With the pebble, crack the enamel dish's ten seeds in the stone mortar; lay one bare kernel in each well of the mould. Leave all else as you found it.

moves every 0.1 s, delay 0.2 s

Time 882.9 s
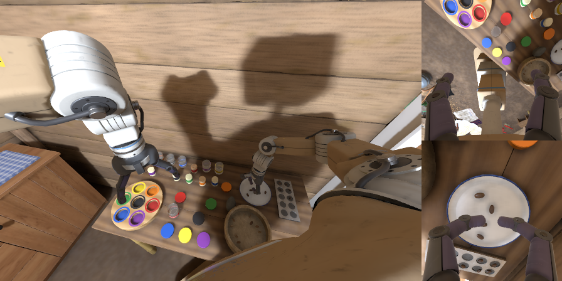C542 R558675349500600500485500599017t500483630i500517630e594574322 L461589300500600500585500553126t500575646i500426647e430508256 E468542

hold
R500512499500502500500
R500524499500503500500
R500523498500502500500e486511500
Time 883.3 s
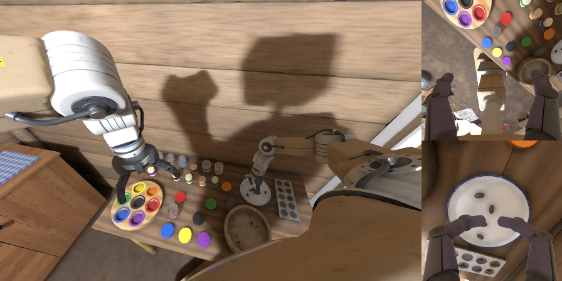C542 R558676349500600500485500599017t500483630i500517630e594574322 L461589300500600500585500553126t500575646i500426647e430508256 E468542

R500515498
R500506499
R501501498
hold
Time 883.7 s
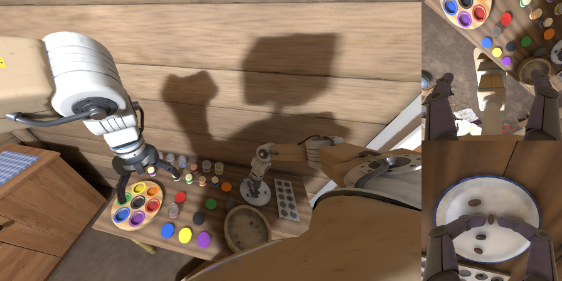C542 R558686349500600500488500599017t500483630i500517630e589578322 L461589300500600500585500553126t500575646i500426647e430508256 E468542

Rt500505500i500496501
hold
Ri500495500
Rt500503500i500495500
Rt500503500i500494500
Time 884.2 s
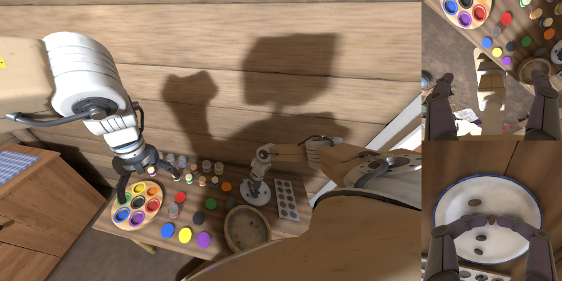C542 R559686349500600500488500599014t500485630i500515631e589579322 L461589300500600500585500553126t500575646i500426647e430508256 E468542

Rt500499499i500499499
Rt500501498i500496497
Rt500503497i500493495
hold
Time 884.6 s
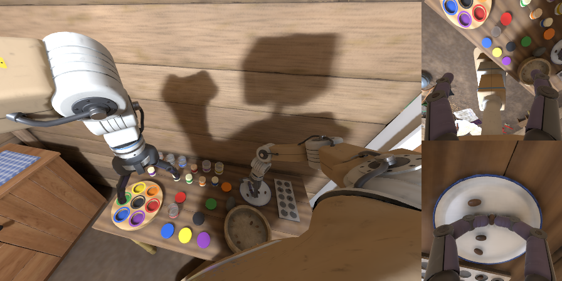C542 R559686349500600500488500599007t500488631i500511632e589579322 L461589300500600500585500553126t500575646i500426647e430508256 E468542

R499495498t500505498i500494497
R500490499
R500484499
R500481498i500493497
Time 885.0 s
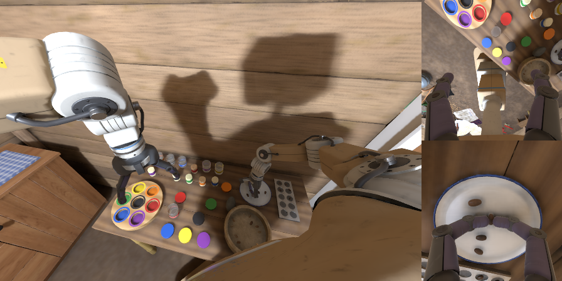C542 R559685349500600500488500599005t500488629i500509629e590578322 L461589300500600500585500553126t500575646i500426647e430508256 E468542

R500487498t500505498
R499494499
hold
hold
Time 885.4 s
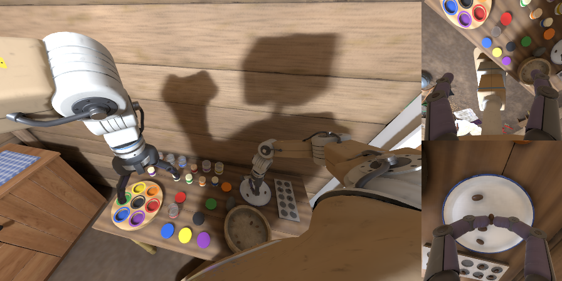C542 R559680349500600500488500599004t500489629i500510630e593575322 L461589300500600500585500553126t500575646i500426647e430508256 E468542

R497490487500495500500
R493481474500489500500
R488477460500480500500
R484478448500471500500
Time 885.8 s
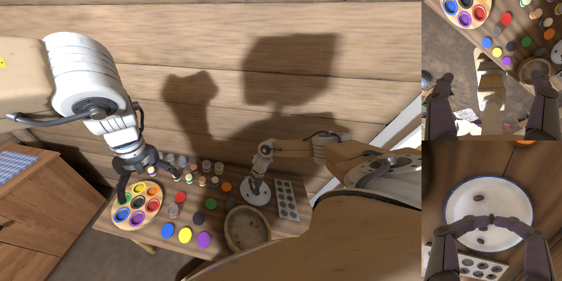C542 R558678347500600500485500599004t500489630i500510630e594574322 L461589300500600500585500553126t500575646i500426647e430508256 E468542

R482482442500464500500
R481487440499461500500
R481493439499460499500
R481498440500461499500
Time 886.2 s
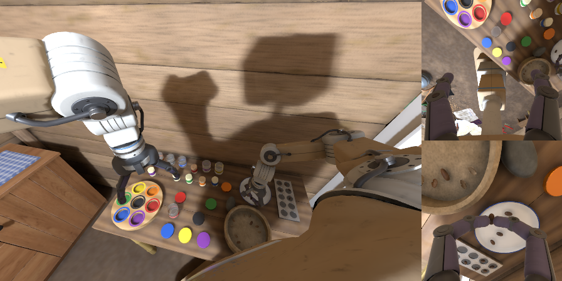C542 R552669327500600501447499585004t500489630i500510630e598572321 L461589300500600500585500553126t500575646i500426647e430508256 E468542

R482505441500464500500e475525498
R484511447499469500500
R488516461499478500500
R492521473500486500500
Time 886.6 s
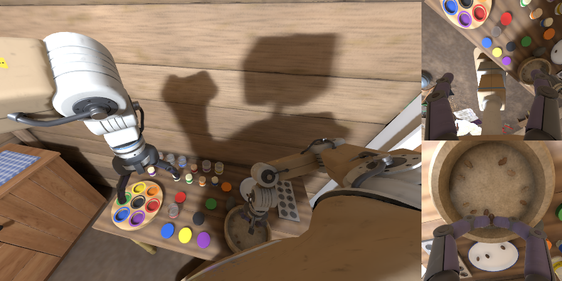C542 R544669301500600501409500541004t500489630i500510630e591581320 L461589301500600500585500553126t500575646i500426647e430508256 E468542

R496519485500493500500
R498514494
R499507498
hold
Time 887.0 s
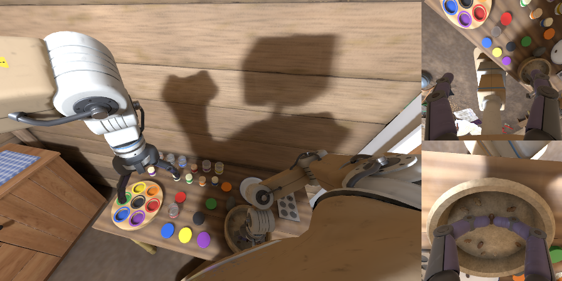C542 R541676289500600500402500518004t500489630i500510630e585589316 L461589301500600500585500553126t500575646i500426647e431508257 E468542

hold
Rt500503498i500494497
Rt500501499i500498499
Rt500499500i500501500
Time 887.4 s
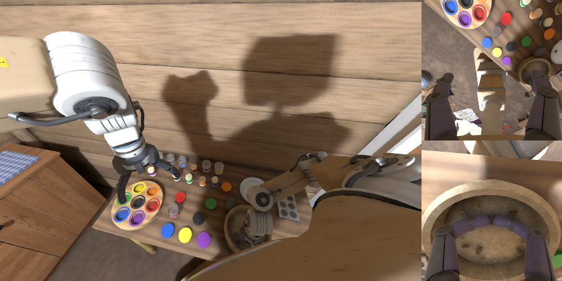C542 R540679289500600500402500518004t500489630i500510630e585590315 L461589301500600500585500553126t500575646i500426647e431508257 E468542

Rt500497500i500503500
Rt500495500i500505500
Rt500493500i500507500
Rt500496500
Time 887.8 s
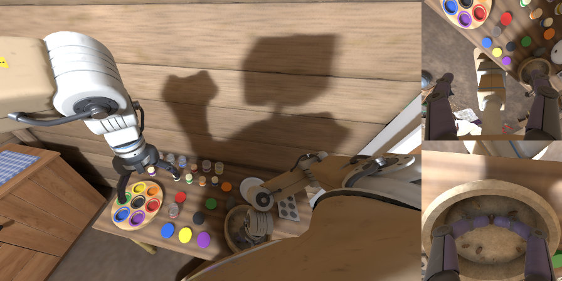C542 R540679289500600500402500518006t500488630i500511630e585590315 L461589301500600500585500553126t500575646i500426647e431508257 E468542

Ri500503500
hold
hold
R500496499
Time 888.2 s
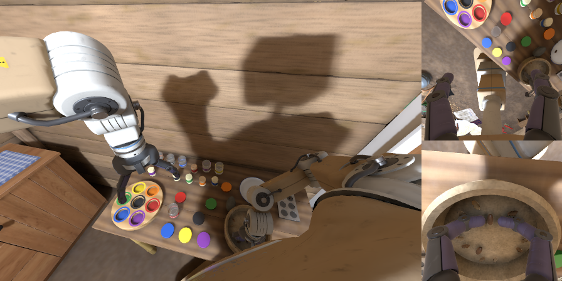C542 R540679289500600500402500518018t500482630i500517630e585590315 L461589301500600500585500553126t500575646i500426647e431508257 E468542

R502488502
R504480507500498500500
R511479522500494500500
R519482538500489499500
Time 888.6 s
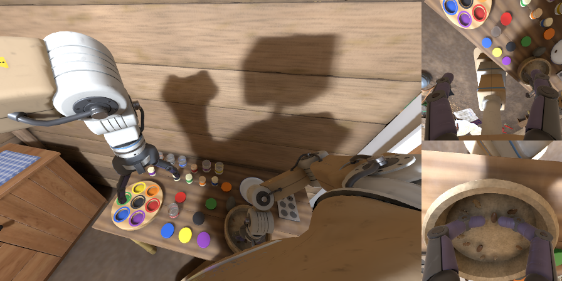C542 R541677289500600500402500518018t500482630i500517630e586589315 L461589301500600500585500553126t500575646i500426647e431508257 E468542

R525487547500485499500
R526492550500483500500
R526497551500482500500
R526500552501481500500
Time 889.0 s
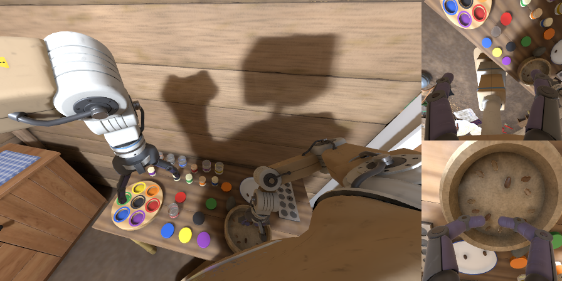C542 R547671301500600500400500506018t500482630i500517630e595577320 L461589301500600500585500553126t500575646i500426647e431508257 E468542

R525502550501481500500
R524504547500483500500
R522506542500486500500
R518508534501489500500
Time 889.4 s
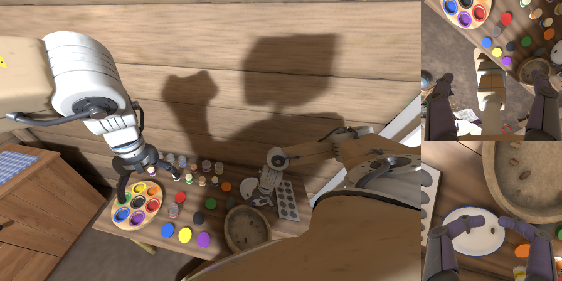C542 R558670324500600500402500479018t500482630i500517630e602568320 L461589301500600500585500553126t500575646i500426647e430508256 E468542

R513507526501493500500
R510506518501496500500
R505503509501498500500
hold
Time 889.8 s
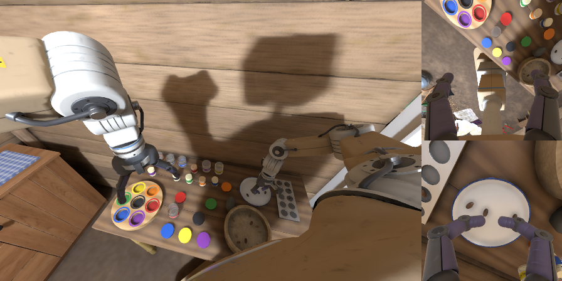C542 R567674343500600499409499460018t500482630i500517630e601567321 L461589300500600500585500553126t500575646i500426647e430508256 E468542

hold
hold
R500512498e491507503
R500525498
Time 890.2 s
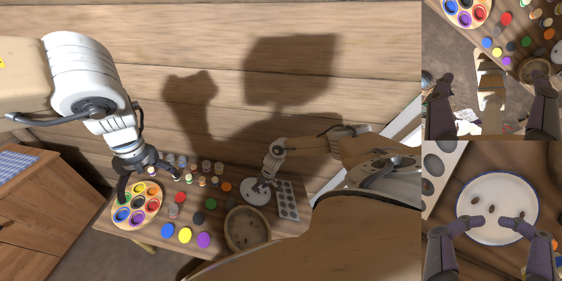C542 R569675346499600500409500458018t500482630i500517630e601567321 L461589300500600500585500553126t500575646i500426647e430508256 E468542

R499523499
R499515498
R499507498
hold
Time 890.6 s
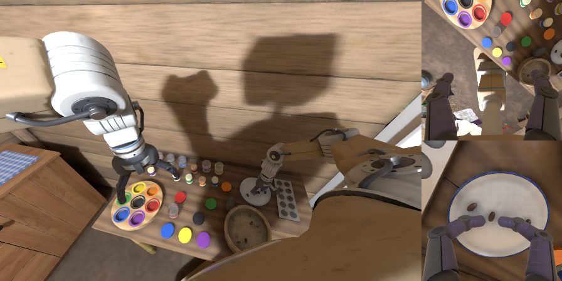C542 R569684345500600500409500458018t500482630i500517630e597572321 L461589300500600500585500553126t500575646i500426647e430508256 E468542

hold
Rt500506500i500495500
hold
hold
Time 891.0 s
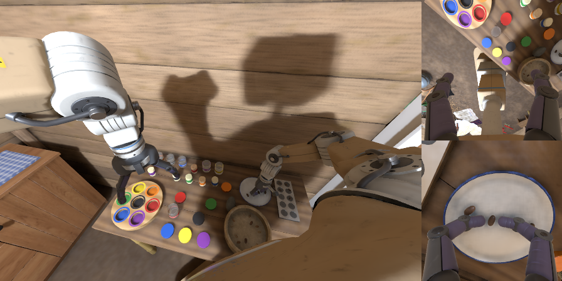C542 R569686345500600500409500458018t500482630i500517630e596573321 L461589300500600500585500553126t500575646i500426647e430508256 E468542

Rt500503500i500495500
Rt500498500i500499500
Rt500500499i500497498
Rt500502498i500495497
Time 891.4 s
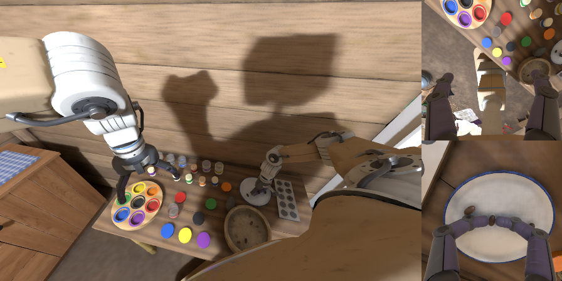C542 R569686345500600500409500458008t500488630i500512631e596573321 L461589300500600500585500553126t500575646i500426647e430508256 E468542

Rt500504497i500493496
Ri500494497
R500494499t500504498i500495498
R500490499t500504499
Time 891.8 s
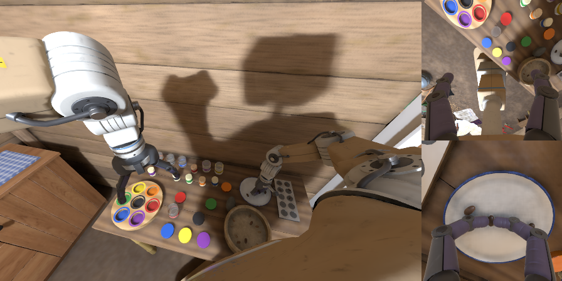C542 R569686345500600500409500458005t500488628i500510629e596573321 L461589300500600500585500553126t500575646i500426647e430508256 E468542

R499484499i500495498
R500481499t500504499i500494498
R500487498t500504498
Ri500493497
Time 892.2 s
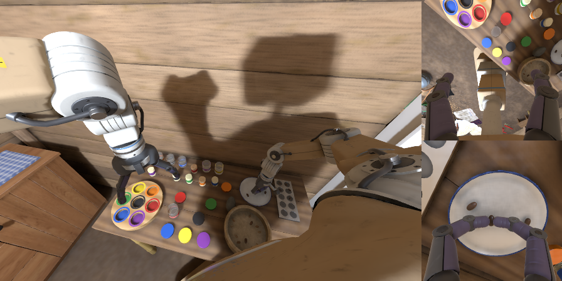C542 R569681345500600500409500458004t500489629i500510629e598571321 L461589300500600500585500553126t500575646i500426647e430508256 E468542

Rt500505498
hold
R499497498
R493488491
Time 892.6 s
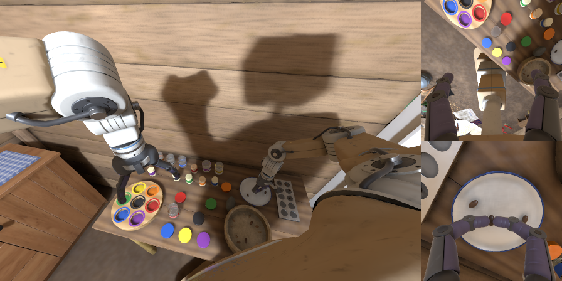C542 R569679345500600500409500458004t500489629i500510630e599569321 L461589300500600500585500553126t500575646i500426647e430508256 E468542

R485479481
R475475468500499500500
R467476458
R462482453500499499500
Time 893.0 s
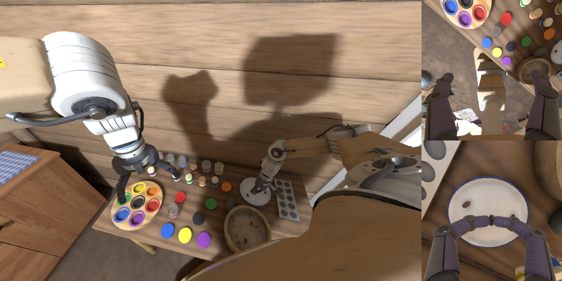C542 R564674340500600500409500458004t500489630i500510630e601567321 L461589300500600500585500553126t500575646i500426647e430508256 E468542

R460490451
R461500452499499500500e471522507
R464509455499499500500e467526504
R473517466e472525499
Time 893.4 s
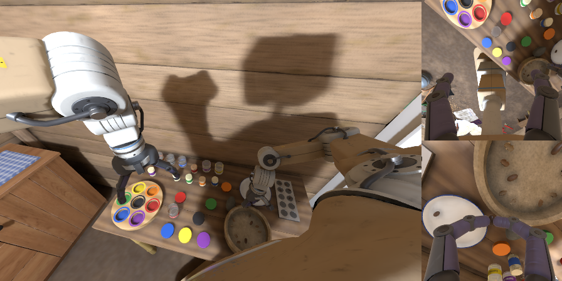C542 R550668323500600501410501457004t500489630i500510630e596571323 L461589301500600500585500553126t500575646i500426647e430508256 E468542

R483522478500499500500
R492521487
R498514496
R500507499
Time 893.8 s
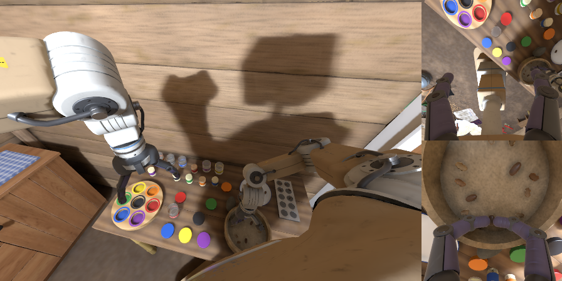C542 R538676307500600500411500455004t500489630i500510630e585581322 L461589301500600500585500553126t500575646i500426647e431508257 E468542

R500501499
hold
hold
Rt500504498i500494497
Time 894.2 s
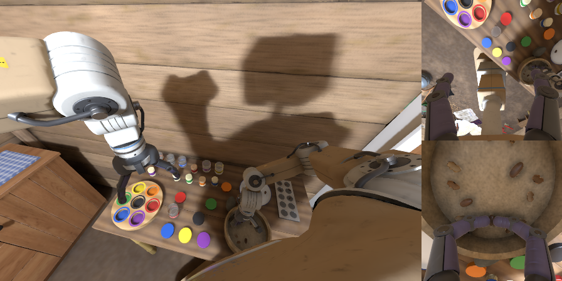C542 R538680307500600500411500455004t500489630i500510630e584584321 L461589301500600500585500553126t500575646i500426647e431508256 E468542

Rt500501499i500498499
Rt500499500i500501500
Rt500497500i500503500
Rt500495500i500505500
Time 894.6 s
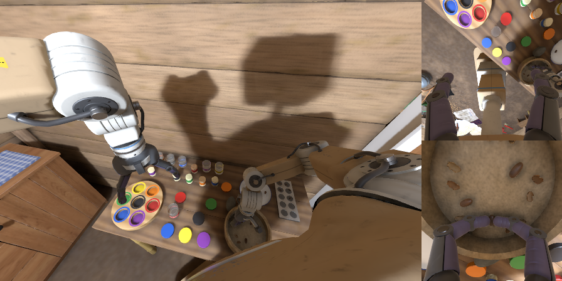C542 R538680307500600500411500455004t500489630i500510630e584584321 L461589301500600500585500553126t500575646i500426647e431508257 E468542

Rt500493500i500507500
Rt500496500i500505500
hold
hold
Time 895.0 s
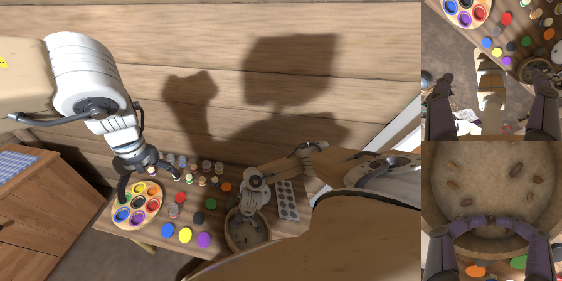C542 R538680307500600500411500455016t500483630i500515630e584584321 L461589301500600500585500553126t500575646i500426647e431508256 E468542

hold
R500495499
R501484501500501500500
R503474506
R509472521500503500500
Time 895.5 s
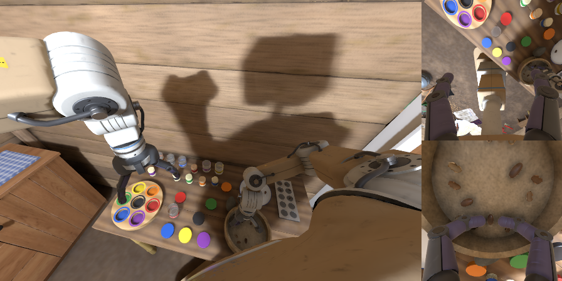C542 R538678307500600500411500455018t500482630i500517630e584583321 L461589301500600500585500553126t500575646i500426647e431508256 E468542

R516475536500505500500
R521486547500506500500
R523498550500507500500
R520508544500506500500
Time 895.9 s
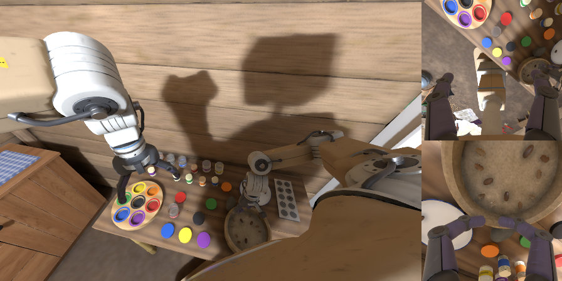C542 R543668319499600500408500460018t500482630i500517630e590575324 L461589301500600500585500553126t500575646i500426647e431508257 E468542

R516514537500505500500
R511515525
R508513517501502499500
R504508508
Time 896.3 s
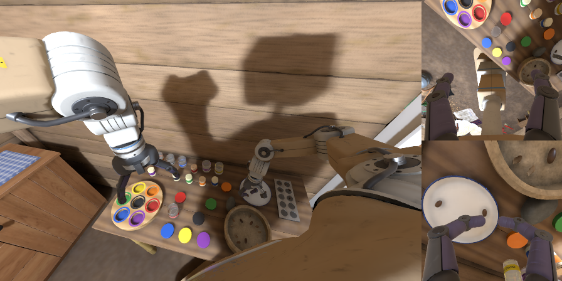C542 R551672338499600499405499468018t500482630i500517630e594571324 L461589300500600500585500553126t500575646i500426647e430508256 E468542

R501501501501500500500
hold
hold
R499510498500499500500
